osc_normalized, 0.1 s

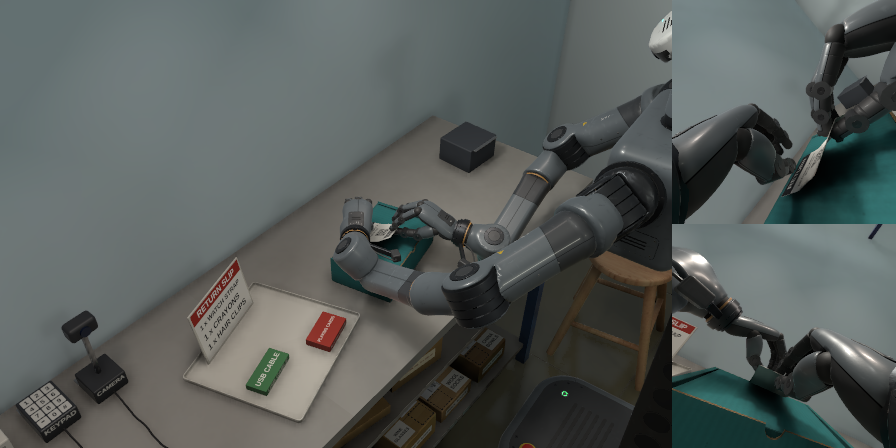R 527 219 119, 80 29 -52, 55 -3 83, 0, tips 17 41 123, 24 52 124, 6 54 124, -13 51 120. L 612 237 114, 40 -54 -75, -44 60 -67, 14, tips 17 -31 123, 25 -62 124, 6 -62 125, -14 -62 121. Camera -162 1241 1165, 50 -58 -64, -78 -62 -4

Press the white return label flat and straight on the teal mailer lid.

[0.000, 0.001, 0.000, 0.000, 0.000, 0.000, 1.00, 0.000, 0.000, 0.000, 0.000, 0.000, 0.000, 0.000, 0.000, 0.000, 0.000, 0.000, 0.000, 0.001, -0.006, -0.032, 0.000, 0.000, 0.000, 0.70, 0.000, 0.000, 0.000, 0.000, 0.000, 0.000, 0.000, 0.000, 0.000, 0.000, 0.000, 0.000]
